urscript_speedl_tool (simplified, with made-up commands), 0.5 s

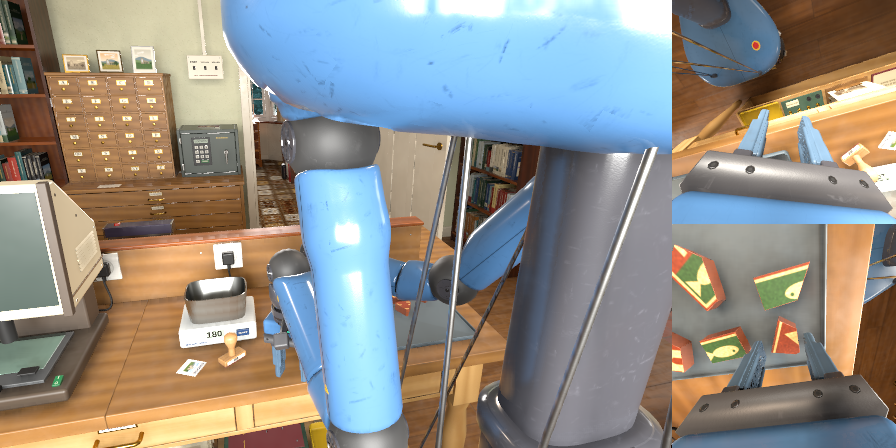R -44 600 863, 0 100 0, 28 0 -96, 54. L -84 548 662, 0 100 0, -97 0 25, 42. Base. Camera 642, 0 34 94, 100 0 0

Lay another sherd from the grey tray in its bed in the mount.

right: speedl(in_tool([0.001, 0.001, 0.023, 0.00, 0.00, 0.00]), a=5)
right: rq_move(109)
left: speedl(in_tool([0.000, 0.000, 0.000, 0.00, 0.00, 0.00]), a=5)
left: rq_move(141)
set_base([0.000, 0.000, 0.000])
